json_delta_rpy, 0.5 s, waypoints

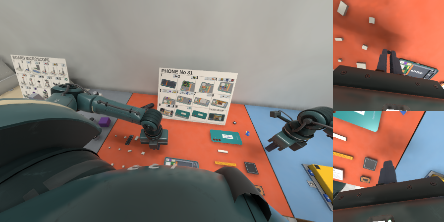R 499 -255 94, 1 0 -100, 80 -60 1, 0. L 287 194 52, 1 0 -100, 43 -90 0, 9. Base. Head 28 47. Camera 100 38 559, 60 32 -73, 47 -88 0

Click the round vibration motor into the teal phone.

{"right": {"position": {"x": -0.3, "y": 0.1, "z": -0.1}}, "left": {"position": {"x": 22.2, "y": -142.0, "z": -1.4}, "rotation": {"roll": -0.3, "pitch": 0.2, "yaw": -3.3}, "grip": 0.07}, "base": {"forward": -0.1, "left": -0.2, "turn_left": 0.0}}
